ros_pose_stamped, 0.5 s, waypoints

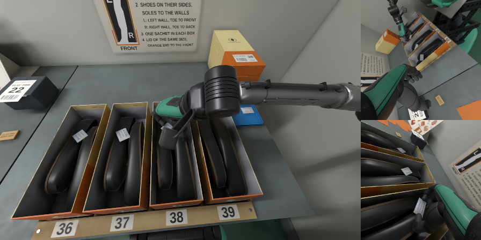R 390 2 72, 0 0 -100, 70 72 0, 24, tips 16 20 107, 17 73 108, 6 44 65, -10 42 58, -22 41 52. L 364 468 260, 12 28 -95, -8 96 27, 63, tips 15 -7 124, 21 -86 126, 4 -86 125, -13 -86 122, -28 -89 109. Base. Head -5 41. Camera 175 -7 407, 60 -6 -80, -8 -100 2
right_pose: {position: {x: 0.3896, y: 0.0016, z: 0.0717}, orientation: {x: 0.377, y: 0.926, z: 0.000, w: 0.000}}
right_gripper: {position: 0.0236}
right_thumb: {thumb_x: 0.0165, thumb_y: 0.0200, thumb_z: 0.1069}
right_index: {index_x: 0.0167, index_y: 0.0726, index_z: 0.1079}
right_middle: {middle_x: 0.0063, middle_y: 0.0445, middle_z: 0.0645}
right_ring: {ring_x: -0.0103, ring_y: 0.0422, ring_z: 0.0575}
right_little: {little_x: -0.0218, little_y: 0.0413, little_z: 0.0518}
left_pose: {position: {x: 0.3640, y: 0.4677, z: 0.2598}, orientation: {x: -0.032, y: 0.988, z: 0.138, w: 0.068}}
left_gripper: {position: 0.0635}
left_thumb: {thumb_x: 0.0148, thumb_y: -0.0072, thumb_z: 0.1243}
left_index: {index_x: 0.0207, index_y: -0.0858, index_z: 0.1256}
left_middle: {middle_x: 0.0043, middle_y: -0.0856, middle_z: 0.1253}
left_ring: {ring_x: -0.0126, ring_y: -0.0861, ring_z: 0.1218}
left_little: {little_x: -0.0277, little_y: -0.0889, little_z: 0.1093}
base: {forward: 0.0000, left: 0.0000, turn_left: 0.000}
head: {pan: -0.080, tilt: 0.711}

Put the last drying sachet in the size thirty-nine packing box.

right_pose: {position: {x: 0.3936, y: -0.0115, z: 0.1128}, orientation: {x: 0.377, y: 0.926, z: 0.000, w: 0.000}}
right_gripper: {position: 0.0333}
right_thumb: {thumb_x: 0.0155, thumb_y: 0.0132, thumb_z: 0.1099}
right_index: {index_x: 0.0156, index_y: 0.0807, index_z: 0.1108}
right_middle: {middle_x: 0.0063, middle_y: 0.0440, middle_z: 0.0695}
right_ring: {ring_x: -0.0102, ring_y: 0.0411, ring_z: 0.0606}
right_little: {little_x: -0.0213, little_y: 0.0393, little_z: 0.0538}
left_pose: {position: {x: 0.3640, y: 0.4676, z: 0.2598}, orientation: {x: -0.032, y: 0.988, z: 0.138, w: 0.068}}
left_gripper: {position: 0.0637}
left_thumb: {thumb_x: 0.0150, thumb_y: -0.0069, thumb_z: 0.1243}
left_index: {index_x: 0.0207, index_y: -0.0859, index_z: 0.1256}
left_middle: {middle_x: 0.0043, middle_y: -0.0857, middle_z: 0.1253}
left_ring: {ring_x: -0.0126, ring_y: -0.0862, ring_z: 0.1218}
left_little: {little_x: -0.0281, little_y: -0.0893, little_z: 0.1095}
base: {forward: -0.0001, left: 0.0000, turn_left: 0.000}
head: {pan: -0.076, tilt: 0.707}
